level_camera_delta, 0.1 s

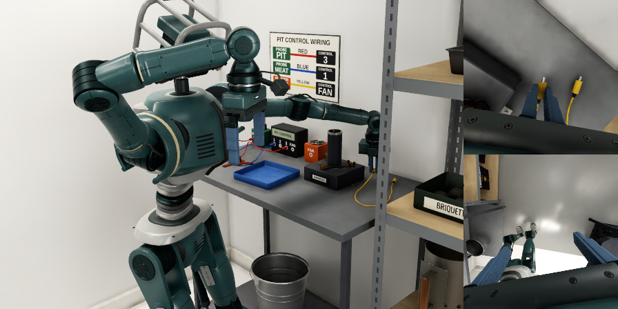R 17 311 957, 0 100 0, -45 0 -89, 110. L 526 704 1823, 7 99 11, 89 -1 -46, 12. Base. Camera 752, -2 32 95, 100 5 0

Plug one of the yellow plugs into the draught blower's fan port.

R500500500 L489461468500500500488
